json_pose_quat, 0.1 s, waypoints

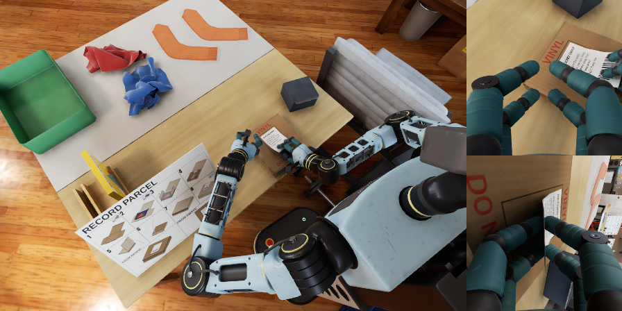R 409 -37 855, 85 8 -53, 52 6 85, 0, tips 19 -6 130, 19 6 131, -19 6 131, -19 -6 130. L 479 77 913, 46 -67 -58, -82 -57 0, 9, tips 18 13 131, 19 -13 131, -19 -13 131, -19 12 131. Base. Camera 149 370 1789, 33 -21 -92, -53 -85 1
{"right": {"position": [0.409, -0.037, 0.855], "rotation": [0.327, 0.585, 0.649, 0.360], "gripper": 0.000, "thumb": [0.019, -0.006, 0.130], "index": [0.019, 0.006, 0.131], "middle": [-0.019, 0.006, 0.131], "ring": [-0.019, -0.006, 0.130]}, "left": {"position": [0.479, 0.077, 0.913], "rotation": [0.213, 0.788, -0.414, 0.404], "gripper": 0.009, "thumb": [0.018, 0.013, 0.131], "index": [0.019, -0.013, 0.131], "middle": [-0.019, -0.013, 0.131], "ring": [-0.019, 0.012, 0.131]}, "base": [0.000, 0.000, 0.000]}

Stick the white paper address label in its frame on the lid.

{"right": {"position": [0.410, -0.035, 0.855], "thumb": [0.019, -0.002, 0.128], "index": [0.019, -0.003, 0.127], "middle": [-0.019, -0.002, 0.127], "ring": [-0.019, 0.001, 0.127]}, "left": {"position": [0.483, 0.028, 0.890], "rotation": [0.272, 0.730, -0.457, 0.429], "ring": [-0.019, 0.013, 0.131]}}
